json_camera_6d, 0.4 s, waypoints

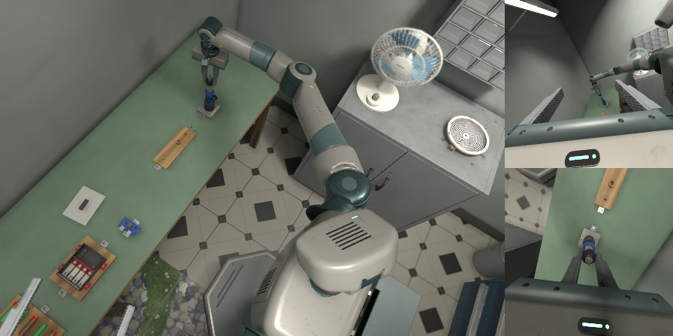R -172 -356 1338, -13 40 91, -93 -36 2, 31. L -255 200 497, 24 -84 48, 86 41 29, 128. Base. Camera 2094, 13 -40 -91
{"right": {"position": [-0.172, -0.356, 1.338], "rotation": [-0.333, 0.846, -0.417, -0.934, -0.356, 0.024], "gripper": 0.031}, "left": {"position": [-0.255, 0.200, 0.497], "rotation": [0.445, -0.347, -0.826, 0.863, 0.411, 0.292], "gripper": 0.128}, "base": [0.000, 0.000, 0.000]}

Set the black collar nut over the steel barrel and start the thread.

{"right": {"position": [-0.174, -0.353, 1.340], "rotation": [-0.603, 0.695, -0.390, -0.788, -0.596, 0.157], "gripper": 0.021}, "left": {"position": [-0.255, 0.200, 0.497], "rotation": [0.445, -0.347, -0.826, 0.863, 0.411, 0.293], "gripper": 0.128}, "base": [0.000, 0.000, 0.000]}
